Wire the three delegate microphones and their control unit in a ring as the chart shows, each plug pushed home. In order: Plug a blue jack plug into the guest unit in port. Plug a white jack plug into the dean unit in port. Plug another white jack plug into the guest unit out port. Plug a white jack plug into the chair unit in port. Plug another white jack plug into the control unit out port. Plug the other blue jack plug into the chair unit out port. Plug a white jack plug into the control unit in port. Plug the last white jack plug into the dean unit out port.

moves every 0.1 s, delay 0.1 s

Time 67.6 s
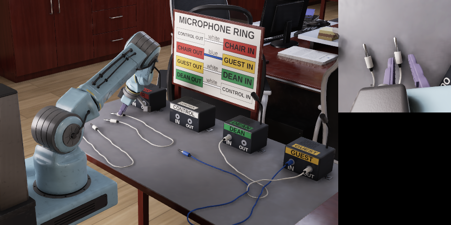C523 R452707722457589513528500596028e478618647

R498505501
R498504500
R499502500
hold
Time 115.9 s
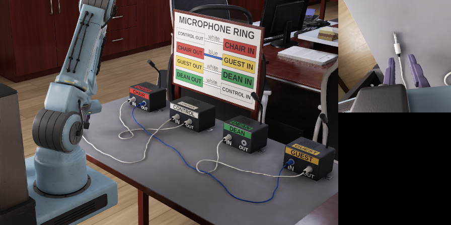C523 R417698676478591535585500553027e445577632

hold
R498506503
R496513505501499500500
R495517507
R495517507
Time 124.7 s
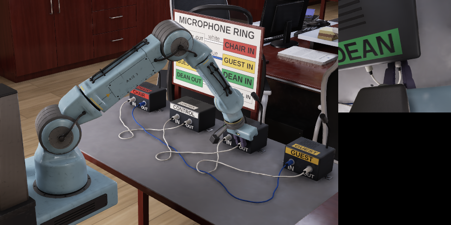C523 R565701646529591529571500429012e502597599

hold
R500500500500500500515
hold
hold
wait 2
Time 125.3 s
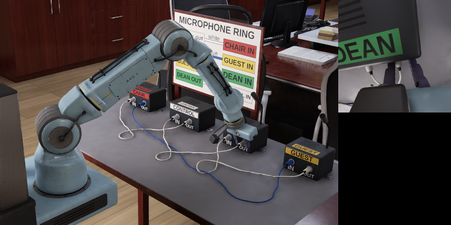C523 R565701646529591529571500429027e502597599

hold
R497494497
R494486495
R490476493
R487470491500500501505
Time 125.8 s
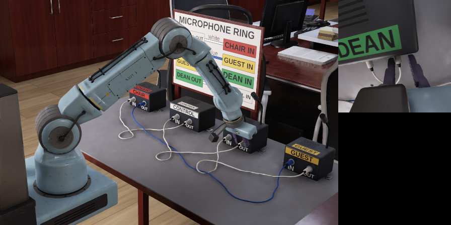C523 R563697645529591529571500429027e499591597

R484466488
R481465486499500500513
R476466484
R473466482500500500512
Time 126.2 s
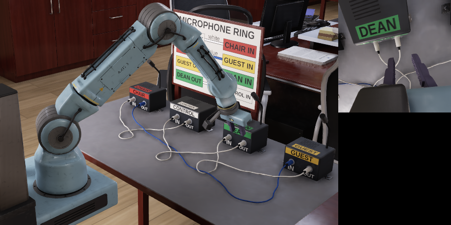C523 R555682639529592528570500429041e488578591

R472467479
R470467478500499500513
R469467478
R470467479500500501512
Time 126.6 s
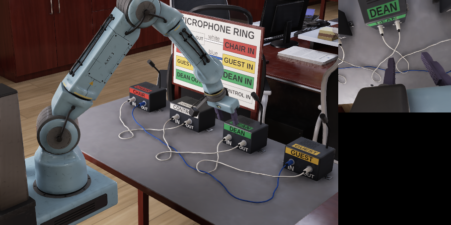C523 R542667630529591528571499429061e473565582

R472470480
R474473482500500501505
R481480487
R489487492
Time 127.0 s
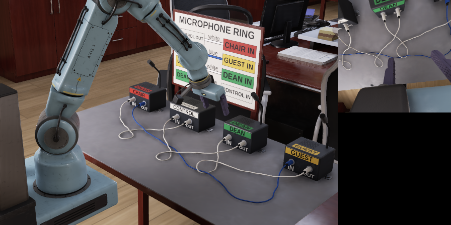C523 R530655621529591529570500429072e458558575

R495495497
R498498499
R500500500
hold
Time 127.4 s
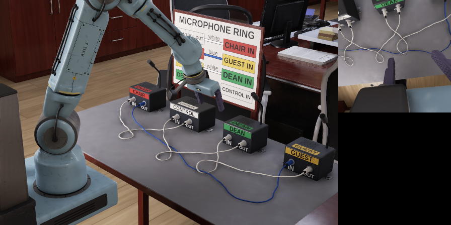C523 R528652620528592528570500429072e456557575

hold
hold
hold
hold
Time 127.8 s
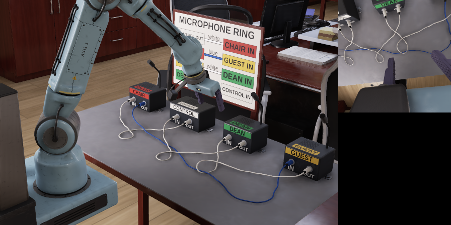C523 R528652620528592529570500429072e456557575

hold
hold
hold
hold
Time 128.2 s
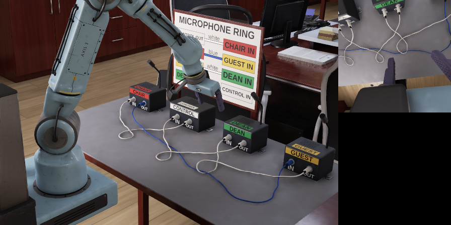C523 R528652620528592529570500429072e456557575

done
